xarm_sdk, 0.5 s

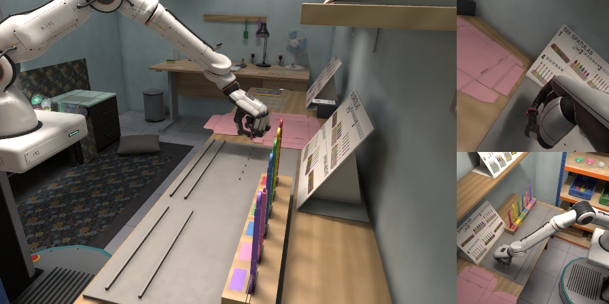R 721 401 863, 0 -1 -100, 100 -3 0, 0, tips 24 53 155, 26 78 157, 9 64 91, -14 60 81, -31 59 74. Base. Camera 864 -710 1315, -19 89 -42, 98 22 3
arm.set_servo_cartesian([721.3, 401.3, 862.6, -180.0, 0.3, 88.4])
arm.set_gripper_position(0)
arm.move_thumb(24.4, 53.2, 154.6)
arm.move_index(26.3, 78.3, 157.3)
arm.move_middle(9.4, 63.5, 91.1)
arm.move_ring(-14.3, 59.8, 81.3)
arm.move_little(-31.1, 59.1, 74.0)
base.move(0.0, 0.0, 0.0)

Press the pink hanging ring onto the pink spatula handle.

arm.set_servo_cartesian([692.7, 323.1, 936.4, -175.4, 3.5, 89.0])
arm.set_gripper_position(3)
arm.move_thumb(25.3, 62.3, 150.5)
arm.move_index(27.9, 68.5, 152.2)
arm.move_middle(9.4, 63.5, 89.1)
arm.move_ring(-14.9, 60.4, 79.8)
arm.move_little(-31.1, 59.1, 72.0)
base.move(-0.1, 0.1, 0.0)
